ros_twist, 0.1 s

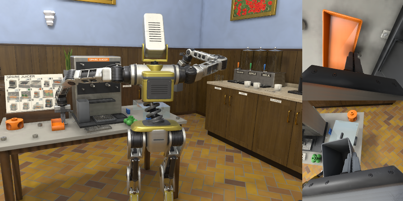R 520 -286 383, 47 32 -82, 57 -82 1, 3. L 384 619 38, 0 0 -100, 26 -97 0, 2. Base. Camera -1352 245 565, 96 -16 -21, -16 -99 2

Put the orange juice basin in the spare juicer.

right_twist: {linear: {x: -0.028, y: 0.121, z: -0.030}, angular: {x: -0.02, y: 0.00, z: -0.09}}
right_gripper: {position: 0.000}
left_twist: {linear: {x: 0.000, y: 0.000, z: 0.070}, angular: {x: 0.00, y: 0.00, z: 0.00}}
left_gripper: {position: 0.000}
cmd_vel: {linear: {x: 0.000, y: 0.000}, angular: {z: 0.00}}
